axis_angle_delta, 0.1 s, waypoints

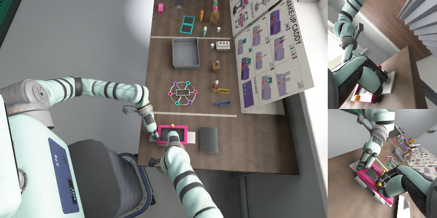R 433 20 54, 0 0 -100, 44 90 0, 0, tips 13 34 103, 22 48 107, 5 43 104. L 378 79 12, 3 -42 -91, -7 90 -42, 0, tips 18 -37 67, 14 -41 105, 5 -37 62. Base. Camera 362 -134 850, 11 35 -93, 92 -39 -4

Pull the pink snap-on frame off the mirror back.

right position: 0.5 -0.2 0.9; rotation: 0.50 0.34 -0.80 0.7; thumb: 0.1 0.9 -0.3; index: -0.4 -1.3 -0.5; middle: 0.0 -0.1 0.0
left position: 0.0 0.0 -0.5; rotation: 0.86 0.01 0.50 1.0; thumb: 0.0 0.0 0.0; index: 0.0 0.0 -0.1; middle: 0.0 0.0 0.0
base: 0.0 0.0 0.0
